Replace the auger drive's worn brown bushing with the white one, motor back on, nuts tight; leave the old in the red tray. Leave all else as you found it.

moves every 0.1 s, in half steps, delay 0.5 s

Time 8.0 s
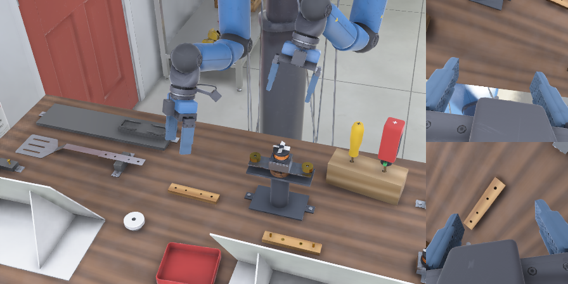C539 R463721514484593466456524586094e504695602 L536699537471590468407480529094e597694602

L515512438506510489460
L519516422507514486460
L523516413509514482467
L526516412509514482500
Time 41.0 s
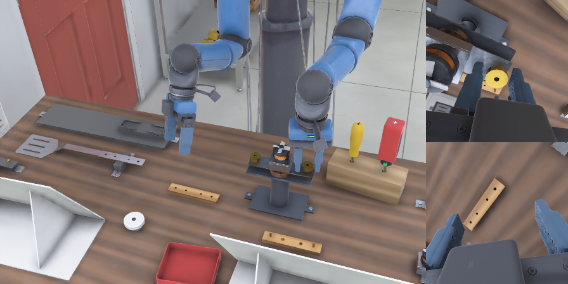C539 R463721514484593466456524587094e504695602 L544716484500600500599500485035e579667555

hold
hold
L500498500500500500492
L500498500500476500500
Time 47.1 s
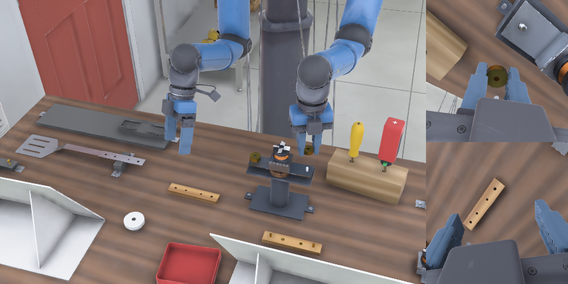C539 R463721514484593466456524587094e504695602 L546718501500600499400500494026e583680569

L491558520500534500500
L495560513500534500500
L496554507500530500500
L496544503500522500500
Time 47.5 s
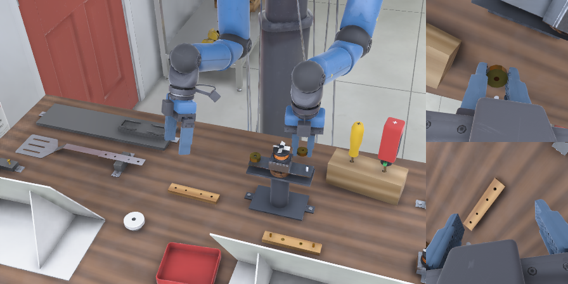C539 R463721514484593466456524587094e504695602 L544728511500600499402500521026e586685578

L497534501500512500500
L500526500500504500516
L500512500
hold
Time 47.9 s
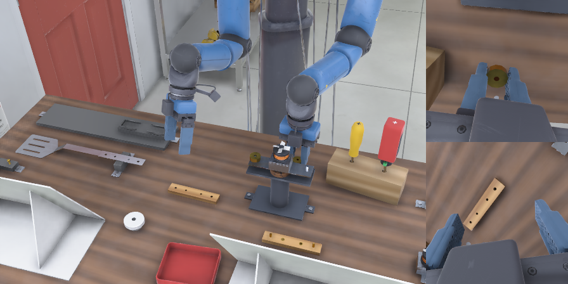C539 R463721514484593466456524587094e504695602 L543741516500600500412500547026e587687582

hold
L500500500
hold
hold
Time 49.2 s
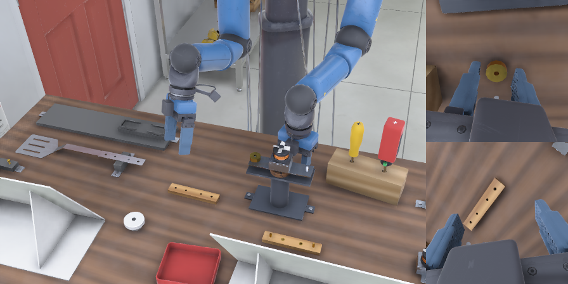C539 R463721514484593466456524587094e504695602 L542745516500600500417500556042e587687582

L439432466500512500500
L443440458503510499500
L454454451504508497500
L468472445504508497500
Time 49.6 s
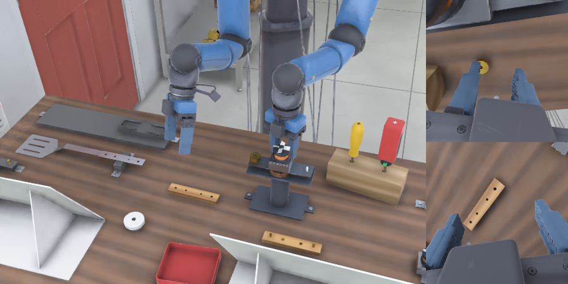C539 R463721514484593466456524587094e504695602 L531728513498600497422500563042e580683577

L483490450501506498500
L495500466500504500500
L502502483
hold
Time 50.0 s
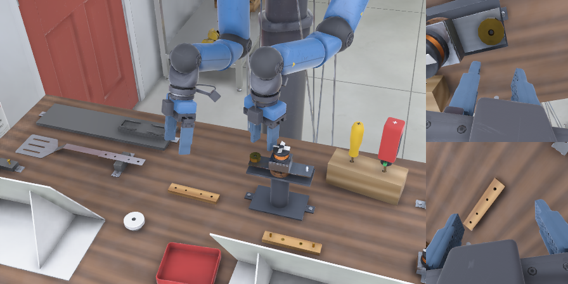C539 R463721514484593466456524587094e504695602 L518714505498600498428500569042e569671567

hold
hold
hold
hold
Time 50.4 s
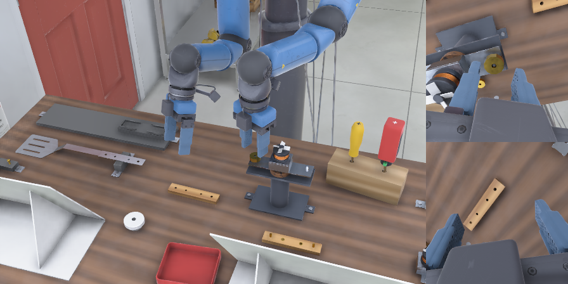C539 R463721514484593466456524587094e504695602 L513711495500600500431500573042e563660557

L500502500
L500502500
hold
hold
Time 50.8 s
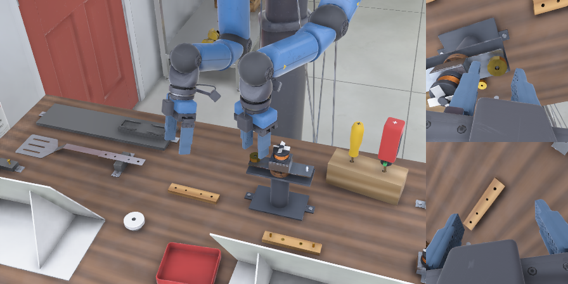C539 R463721514484593466456524587094e504695602 L513710495500600500431500573042e563659557

L500514500
L500526500
L500530500
L500524500
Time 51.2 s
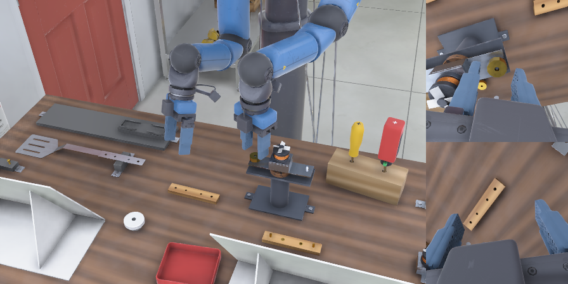C539 R463721514484593466456524587094e504695602 L513711495500600500431500573042e563659557

L500514500
hold
hold
hold
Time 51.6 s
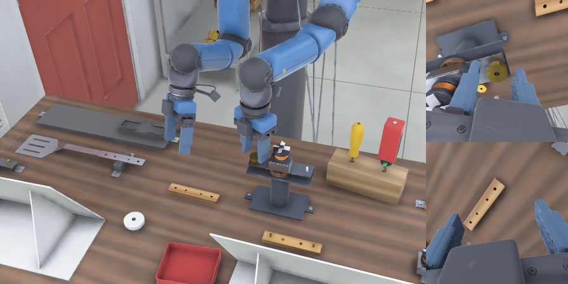C539 R463721514484593466456524587094e504695602 L513715495500600500431500573042e563659557

hold
L502500501500500500477
hold
hold
hold
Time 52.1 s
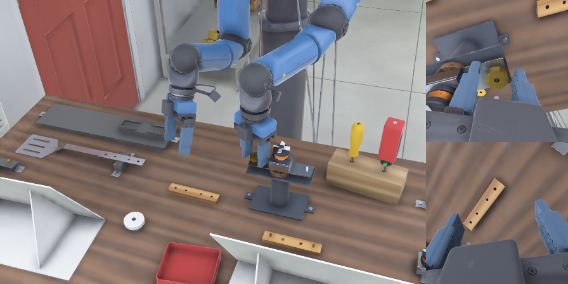C539 R463721514484593466456524587094e504695602 L513717495500600500431500573042e563659557

hold
hold
hold
hold
L500498500500494500492
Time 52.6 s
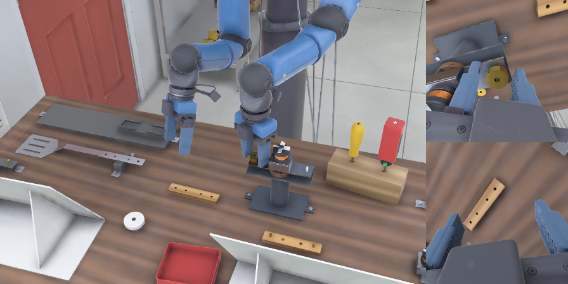C539 R463721514484593466456524587094e504695602 L513717495500600500431500573038e563660557

L500498500500458500500
L500498500500420500500
L500498500500404500500
L500498500500402500500
L500498500500400500500
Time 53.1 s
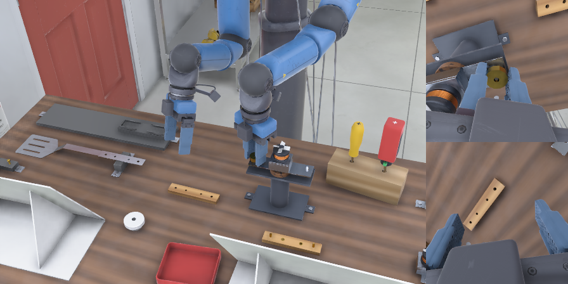C539 R463721514484593466456524587094e504695602 L513717495500600500431500573027e563660557

L500498500500400500500
L500498500500400500500
L500498500500400500500
L500498500500400500500
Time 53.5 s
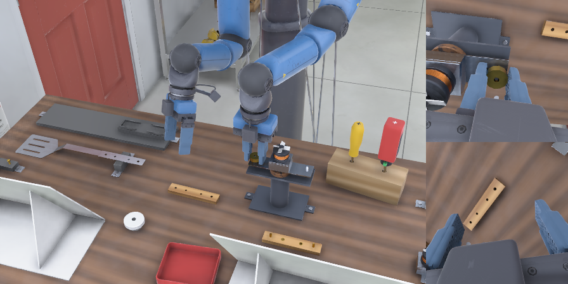C539 R463721514484593466456524587094e504695602 L513717495500600500405500531027e563660557

L498498499500400500500
L498498499500402500500
L498498499500402500500
L498498499500400500500
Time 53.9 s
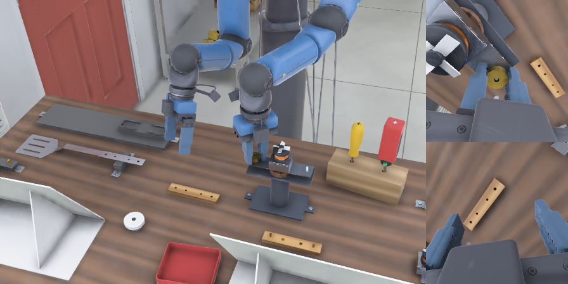C539 R463721514484593466456524587094e504695602 L513717495500600500409500457027e563660557

L498498499500400500500
L498498499500400500500
L498498499500408500500
L498498499500442500500
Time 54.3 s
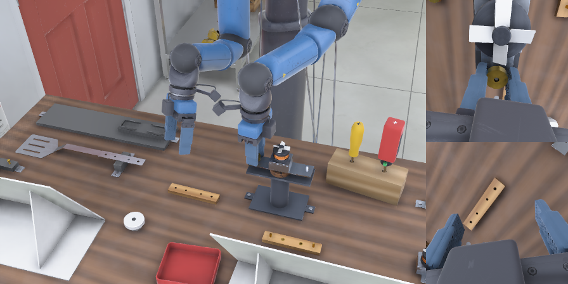C539 R463721514484593466456524586094e504695602 L513717495500600500463500407027e563659557

hold
hold
hold
L498498499499500502510
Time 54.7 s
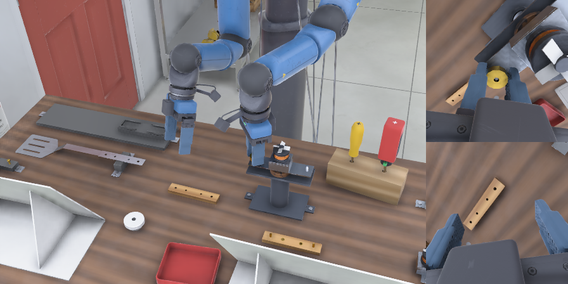C539 R463721514484593466456524586094e504695602 L513717495500600500537500407027e563659557

L498498499499500502508
hold
hold
hold
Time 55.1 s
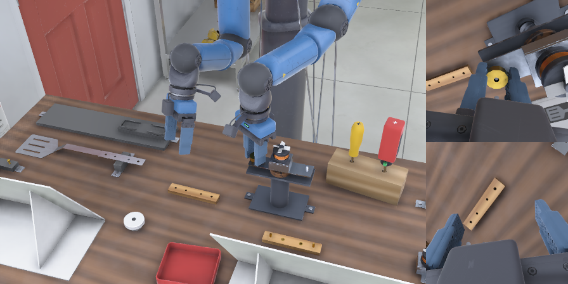C539 R463721514484593466456524587094e504695602 L513717495500600500559500420027e563659557

hold
L502502501500526500500
L502500501500568500500
L502500501500598500500
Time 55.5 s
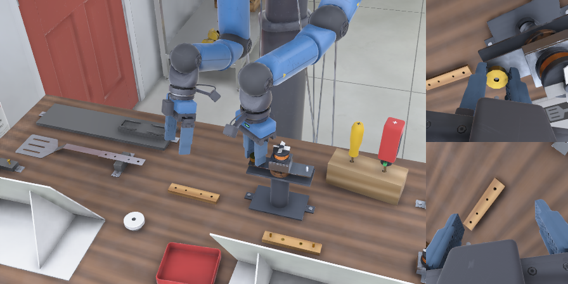C539 R463721514484593466456524587094e504695602 L513717495500600500560500420034e563660557

L500500500500608500500
L500500500500608500500
L500498500500608500500
L500500500500608500500
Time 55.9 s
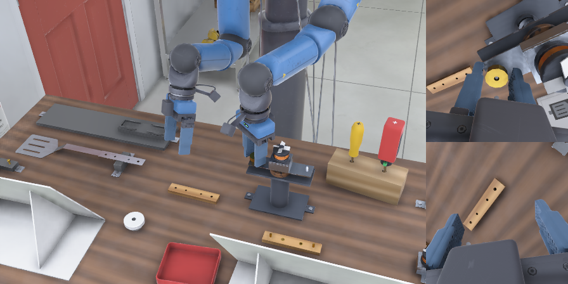C539 R463721514484593466456524587094e504695602 L513717495500600500547500412035e563660557

L500500500500608500500
L500498500500610500500
L501498503498608499500
L501500503498608499500
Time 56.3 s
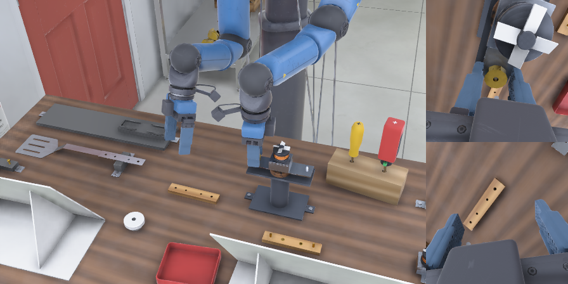C539 R463721514484593466456524587094e504695602 L513717495500600500469500405035e563660557

L500500500500608500500
L500500500500608500500
L500500500500608500500
L500500500500608500500
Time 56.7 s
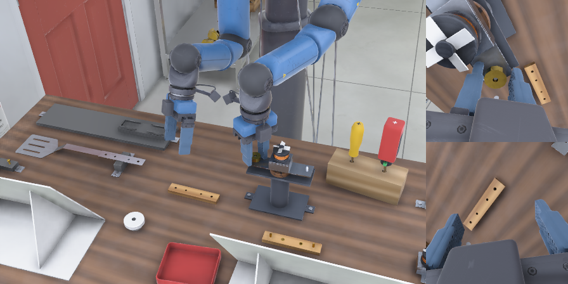C539 R463721514484593466456524587094e504695602 L513717494500600500409500459035e563659557

L500498500500608500500
L500498500500608500500
L500498500500608500500
L500500500498610499500
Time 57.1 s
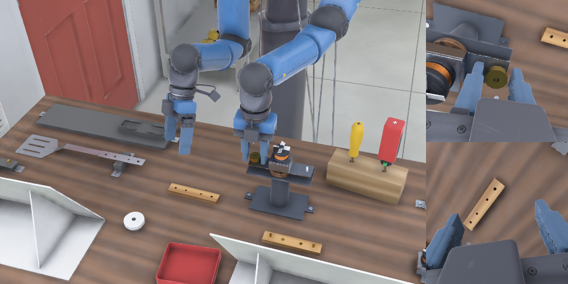C539 R463721514484593466456524587094e504695602 L513717495500600500408500538035e563660557

L502500501498608499500
L502500501500608500500
L500500500500608500500
L500500500500608500500
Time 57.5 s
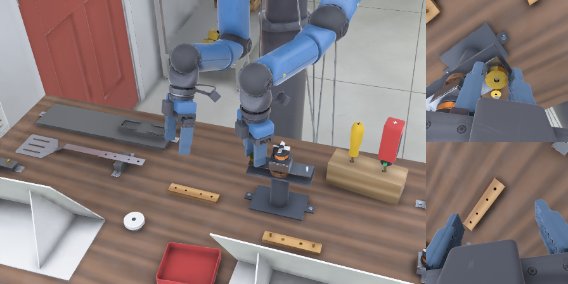C539 R463721514484593466456524587094e504695602 L513717495499600500465500594035e563659557

L499500502500608500500
L500498500500608500500
L500498500498608499500
L500500500498610499500
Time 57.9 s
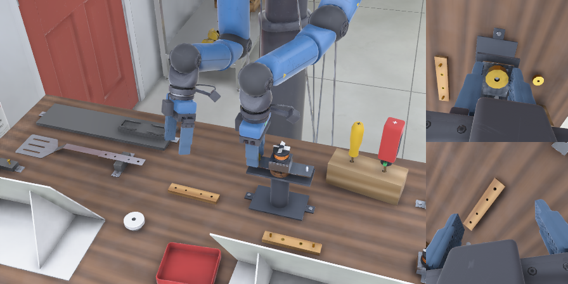C539 R463721514484593466456524587094e504695602 L513717495500600500545500589035e563660557

L499500502500608500500
L500498500500584500500
L502500501500540500500
L502500501500510500500
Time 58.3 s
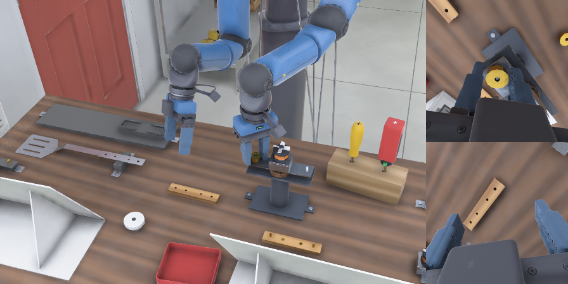C539 R463721514484593466456524587094e504695602 L513717495500600500596500528035e563659557

hold
L500498500500500500484
hold
L500500500
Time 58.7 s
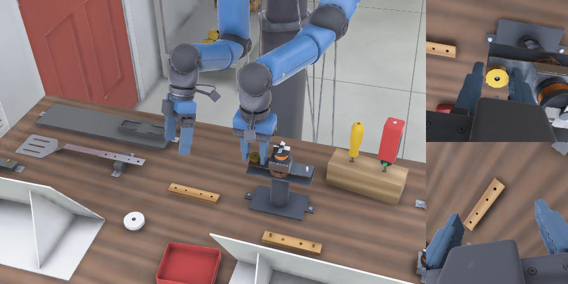C539 R463721514484593466456524587094e504695602 L513717495500600500592500461035e563659557

hold
hold
hold
L500500500500474500500
L500500500500432500500
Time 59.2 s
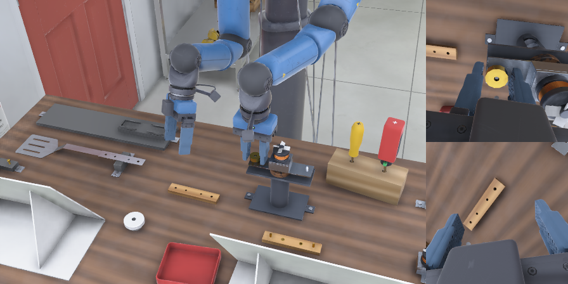C539 R463721514484593466456524587094e504695602 L513717495500600500591500460035e563659557

L500500500500402500500
L500500500500392500500
L500500500500392500500
L500500500500392500500
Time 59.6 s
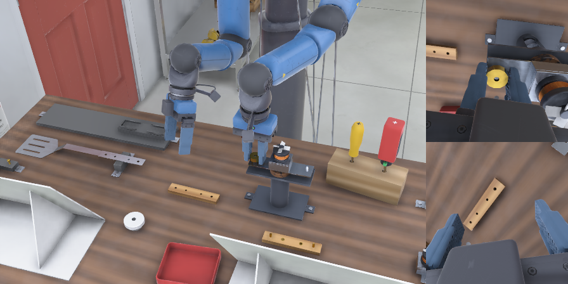C539 R463721514484593466456524587094e504695602 L513717495500600500592500462027e563659557

L500500500500392500500
L498498499500392500500
L498500499500390500500
L498500499500390500500
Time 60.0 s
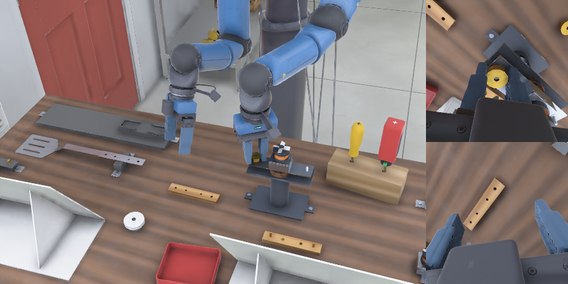C539 R463721514484593466456524587094e504695602 L513717495500600500594500533027e563659557

L498500499500392500500
L498500499500392500500
L498500499500392500500
L498498499500392500500
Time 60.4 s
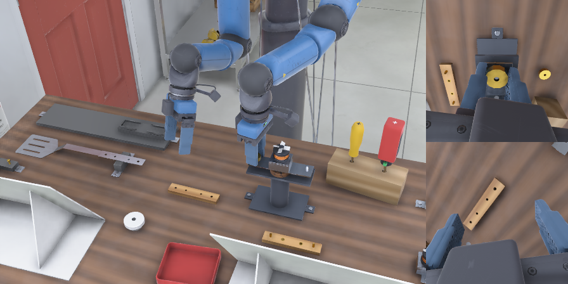C539 R463721514484593466456524586094e504695602 L513717495500600500540500592027e563659557

L498500499500392500500
L498500499500392500500
L498500499500390500500
L499500497500390500500
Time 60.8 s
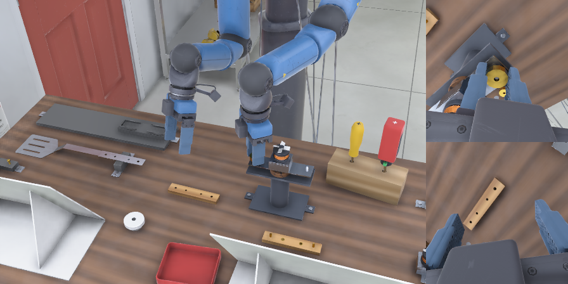C539 R463721514484593466456524586094e504695602 L513717495500600500460500592027e563659557

L499500497500392500500
L499498497500392500500
L499500497500392500500
L499500497500392500500
